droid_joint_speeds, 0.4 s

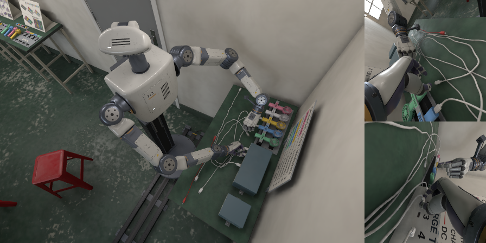R joints 48 0 -100 57 -39 -10 34, 548 197 50, 78 24 -58, -28 96 2, 2, tips 16 35 124, 16 59 125, 6 45 62, -10 43 56, -22 41 51. L joints 27 58 -47 77 -73 60 73, 479 352 77, 21 -3 -98, 9 100 -1, 14, tips 15 -27 125, 15 -67 126, 6 -43 74, -10 -40 66, -22 -39 59. Torso joints 860. Base. Camera 647 -280 1214, -41 30 -86, 73 68 -11

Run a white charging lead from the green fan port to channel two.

[0.00, 0.00, 0.00, 0.00, 0.00, 0.00, 0.00, 1.00, 0.000, 0.000, 0.000, 0.000, 0.000, 0.000, 0.000, 0.000, 0.000, 0.000, 0.000, 0.000, 0.000, 0.000, 0.000, 0.22, -0.09, -0.11, -0.15, -0.09, 0.32, 0.22, 0.86, 0.000, 0.000, 0.000, 0.000, 0.000, 0.000, 0.000, 0.000, 0.000, 0.000, 0.000, 0.000, 0.000, 0.000, 0.000, 0.000, 0.000, 0.000, 0.000]
